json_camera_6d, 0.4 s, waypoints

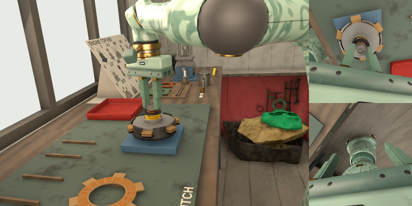R 368 -272 964, 8 95 30, 72 -26 65, 110. L -7 1 667, 7 95 29, -79 -13 61, 26. Base. Camera 1081, -7 -95 -30
{"right": {"position": [0.368, -0.272, 0.964], "rotation": [-0.693, -0.165, 0.702, 0.717, -0.261, 0.646], "gripper": 0.110}, "left": {"position": [-0.007, 0.001, 0.667], "rotation": [-0.614, 0.274, -0.740, -0.786, -0.125, 0.606], "gripper": 0.026}, "base": [0.000, 0.000, 0.000]}

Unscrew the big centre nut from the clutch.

{"right": {"position": [0.368, -0.272, 0.965], "rotation": [-0.693, -0.165, 0.702, 0.717, -0.260, 0.646], "gripper": 0.110}, "left": {"position": [-0.006, 0.000, 0.668], "rotation": [-0.615, 0.274, -0.739, -0.785, -0.125, 0.607], "gripper": 0.038}, "base": [0.000, 0.000, 0.000]}
